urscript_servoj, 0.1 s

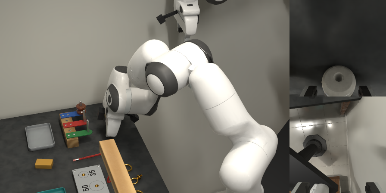R joints 119 -19 -82 107 -19 75 -183, 552 -91 358, 1 2 -100, 71 -70 -1, 80. L joints -3 36 16 110 -38 27 83, 700 215 31, 24 9 -97, -64 76 -9, 60. Camera -301 1414 1153, 48 -70 -53, -82 -57 0
servoj([2.0818, -0.3245, -1.4314, 1.8647, -0.3231, 1.3099, -3.2009]) # right
rq_move(0) # right
servoj([-0.0486, 0.6238, 0.2784, 1.9195, -0.6656, 0.4791, 1.4485]) # left
rq_move(64) # left

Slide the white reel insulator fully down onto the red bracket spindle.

servoj([-0.0581, 0.6420, 0.2856, 1.9116, -0.6925, 0.4740, 1.4673]) # left
